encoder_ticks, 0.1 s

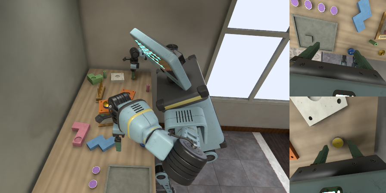R joints 128 93 -99 111 89 -87 18, 388 -520 864, 1 0 -100, 0 -100 0, 63. L joints 15 124 38 126 127 -85 50, 364 296 1058, 0 0 -100, 0 -100 0, 110. Torso joints 356. Base. Camera 275 786 1717, 0 -77 -64, -100 -5 7
3502,3110,917,3313,3057,1054,2251,63,2220,3459,2483,3482,3495,1081,2621,110,356,0,0,2048

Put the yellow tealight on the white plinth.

3482,3105,905,3309,3047,1084,2254,63,2220,3459,2483,3482,3495,1081,2621,110,356,0,0,2048
